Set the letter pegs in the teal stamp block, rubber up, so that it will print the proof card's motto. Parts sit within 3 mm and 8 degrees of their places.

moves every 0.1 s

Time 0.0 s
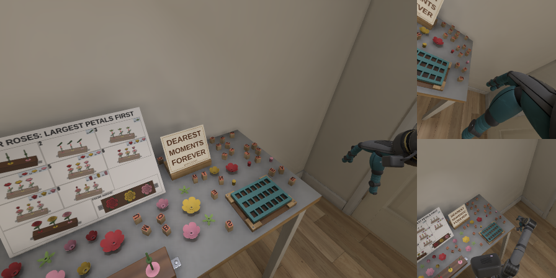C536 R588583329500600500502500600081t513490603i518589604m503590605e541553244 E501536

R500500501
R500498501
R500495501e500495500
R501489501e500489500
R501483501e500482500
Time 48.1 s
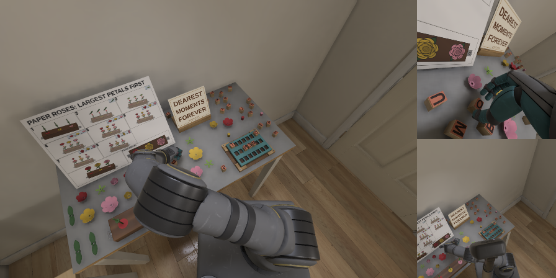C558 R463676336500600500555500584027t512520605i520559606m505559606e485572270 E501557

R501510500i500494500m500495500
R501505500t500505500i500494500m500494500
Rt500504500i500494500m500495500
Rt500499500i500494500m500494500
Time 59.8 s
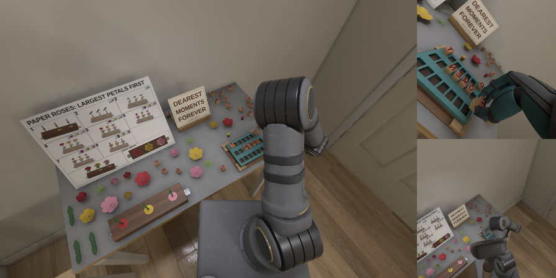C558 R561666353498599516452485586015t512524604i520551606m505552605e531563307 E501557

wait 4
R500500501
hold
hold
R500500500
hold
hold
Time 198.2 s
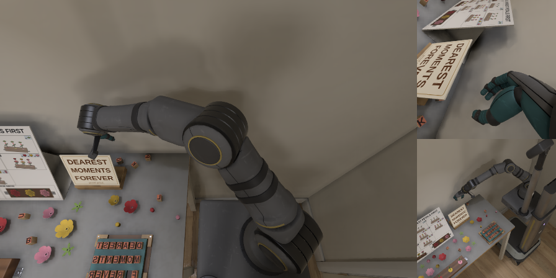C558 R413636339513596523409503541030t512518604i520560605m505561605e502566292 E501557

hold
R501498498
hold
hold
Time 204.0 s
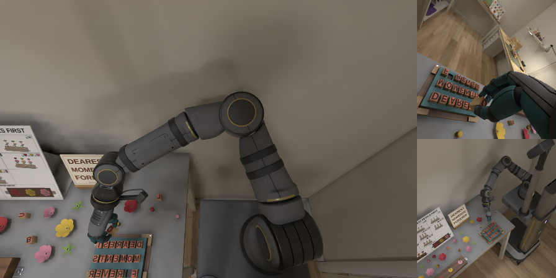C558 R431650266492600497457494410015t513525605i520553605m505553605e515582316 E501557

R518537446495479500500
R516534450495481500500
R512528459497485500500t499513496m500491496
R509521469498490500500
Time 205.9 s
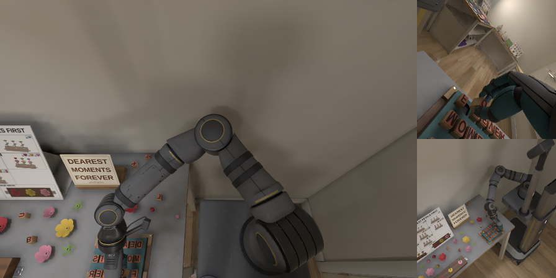C558 R438667243493598484498484401015t512525604i520553605m505552605e503599315 E501557

R502513500
R502512500
R502509500
R501505500
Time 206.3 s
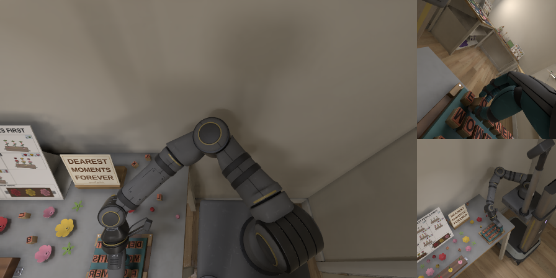C558 R438671243493598484499484401015t512525604i520553605m505552605e502602315 E501557

R499502501
R499500503500500501500
R500500502503500504500
R501500500506500506500
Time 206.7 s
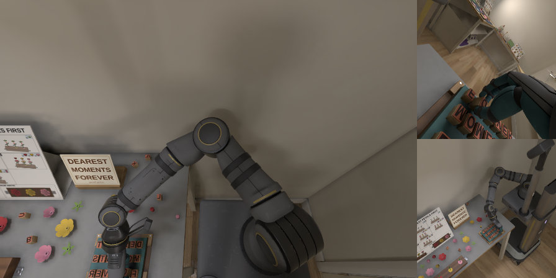C558 R438671244491598486499485401015t512525604i520553605m505552605e502602315 E501557

R503502498509500509500
R504503498510500510500
R504505498508500509500
R504506498506500506500
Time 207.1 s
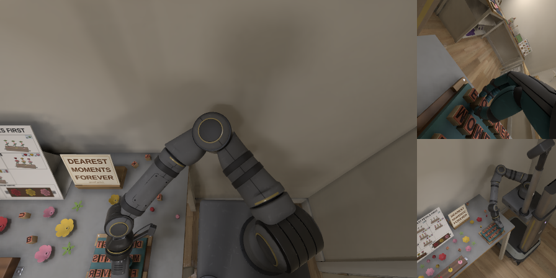C558 R438673243480598496500496400015t512525605i520553605m505552605e502595314 E501557

R503505499503500503500
hold
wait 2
R501499500
hold
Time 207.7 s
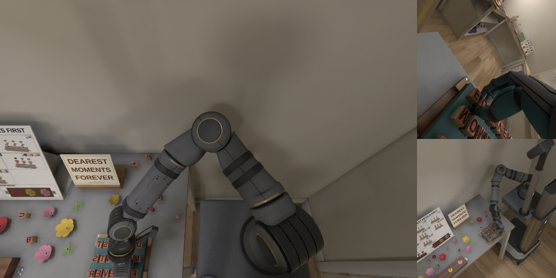C558 R439674243478598498500498400015t512525605i520553605m505552605e502593313 E501557

R501500499
hold
hold
hold
R501499500t501510497i500497499m500493497
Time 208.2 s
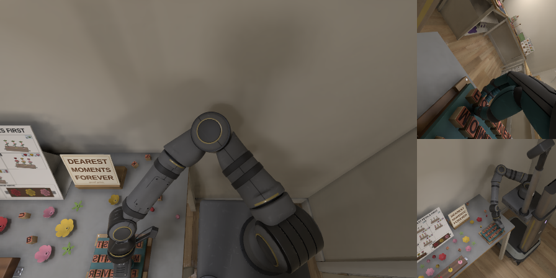C558 R439674243478598498500498400015t512524605i520552605m505552605e502593313 E501557

R501498500t500504499i500499500m500498499
Rt500499500i500501500m500501500
Rt500499500i500502500
R501498501t500499500i500502500m500502500
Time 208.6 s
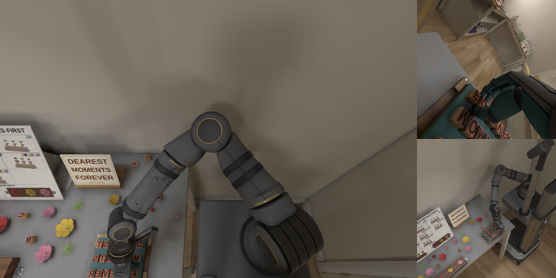C558 R439674243478598498500498400019t512522605i520554605m506553605e502593313 E501557

R501496501t500498500i500503500m500502500
R501490501t500496500i500504500m500505500
R501483500t500497500
R501477500
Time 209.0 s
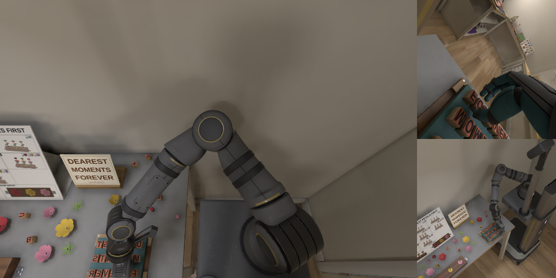C558 R439671243478598498500498400026t512520605i520558605m506558605e503592313 E501557

R501473500i500502501m500502500
R501466501t501494500i500507501m500507500e509488501
R501459501t501488500i500512500m500512500e511484500
R501452501t500484500i500516500m500516500e512482499
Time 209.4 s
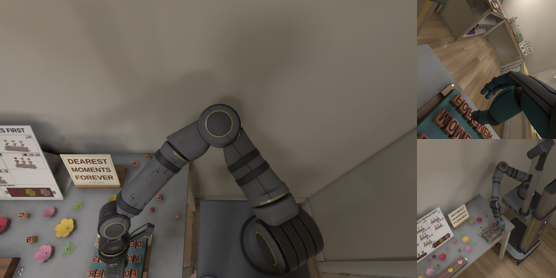C558 R439660243478598498500498400038t513514605i520565606m506565605e506587313 E501557

R500450500t500482500i500518500m500518500e512481498
R500455500t500482499i500515500m500518500e510485498
R501465500t500486498i500510499m500514499e507489498
R501480501i500507498e504494499
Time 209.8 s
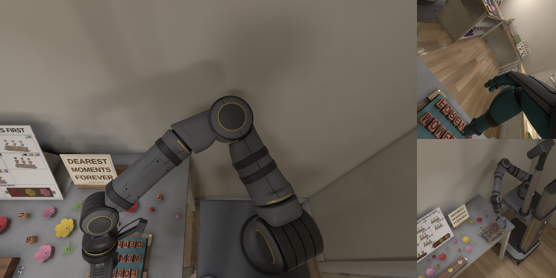C558 R439643243478598498500498400080t513493604i520585606m506586606e510580312 E501557

R501491501e501498500
Ri500503499
hold
hold
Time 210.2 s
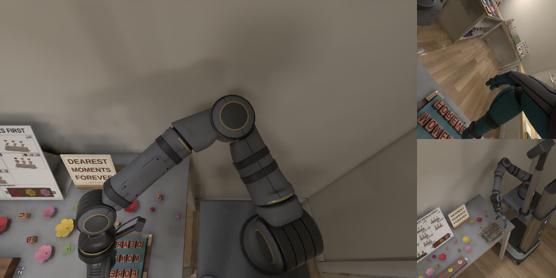C558 R439642243478598498500498400081t512490603i520589604m506590605e510580312 E501557

hold
hold
hold
hold
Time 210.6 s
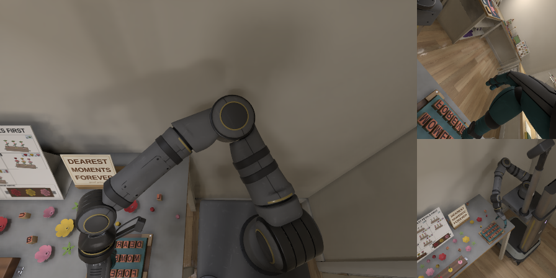C558 R439642243478598498500498400081t512490603i520589604m506590605e510580312 E501557

hold
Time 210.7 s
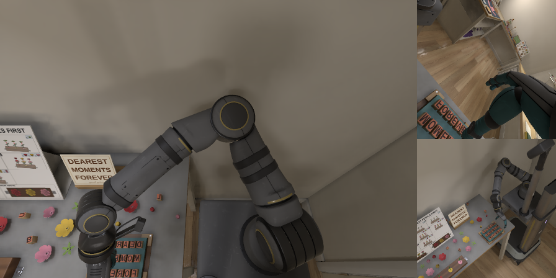C558 R439642243478598498500498400081t512490603i520589604m506590605e510580312 E501557

hold
hold
hold
hold
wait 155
done
